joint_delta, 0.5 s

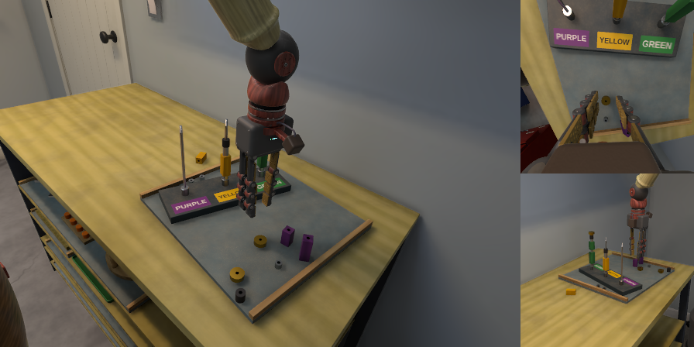R joints 31 26 35 82 1 38 -99, 546 -311 109, 0 1 -100, 92 -39 0, 36. Torso joints 323. Base. Camera 107 -547 496, 74 40 -54, 51 -85 8

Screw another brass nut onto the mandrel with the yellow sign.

R526533517488495458469500 B500500500
